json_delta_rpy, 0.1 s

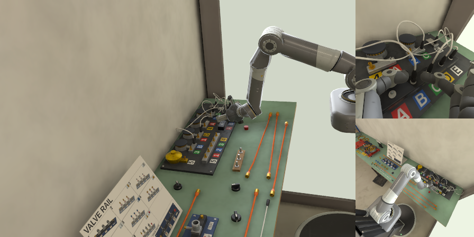R 712 -242 64, 68 -57 -45, -62 -78 6, 23, tips 0 -24 158, 30 119 162, 0 22 160, -30 123 158. Base. Camera 273 1548 1019, 33 -82 -46, -94 -32 -12

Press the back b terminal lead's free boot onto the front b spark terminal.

{"arm": {"position": {"x": 0.6, "y": 0.0, "z": 0.5}, "rotation": {"roll": 2.1, "pitch": 2.5, "yaw": 2.0}, "index": {"index_x": 0.0, "index_y": 1.7, "index_z": -1.4}}}
